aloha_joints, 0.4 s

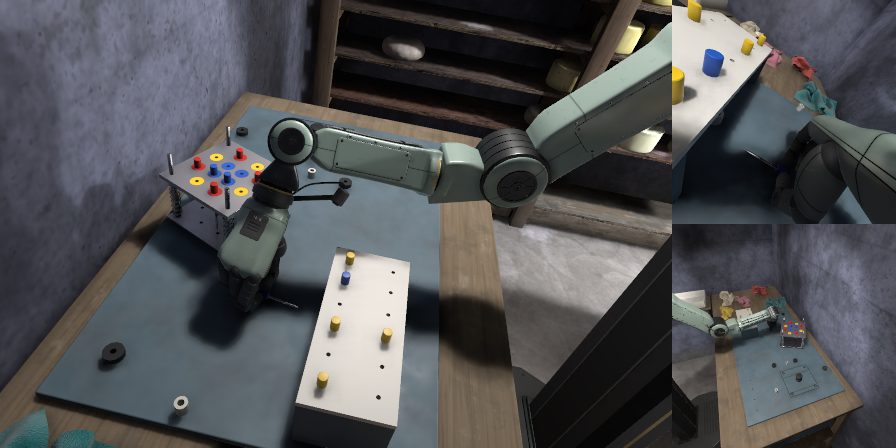R joints -7 34 62 34 -82 -68, 688 200 897, 0 0 -100, 26 96 0, 0, tips 22 41 128, 25 68 130, 8 52 86, -14 48 75. Torso joints 732. Base. Camera 547 664 1493, 5 -75 -66, -98 -17 12
[-0.128, 0.586, 1.087, 0.595, -1.424, -1.190, 0.00, 0.022, 0.041, 0.128, 0.025, 0.068, 0.130, 0.008, 0.052, 0.086, -0.014, 0.048, 0.075, 0.732, 0.000, 0.000, 0.000]

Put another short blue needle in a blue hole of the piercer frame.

[-0.128, 0.589, 1.166, 0.590, -1.492, -1.144, 0.00, 0.022, 0.045, 0.127, 0.025, 0.064, 0.129, 0.008, 0.052, 0.080, -0.014, 0.049, 0.071, 0.732, 0.000, 0.000, 0.000]
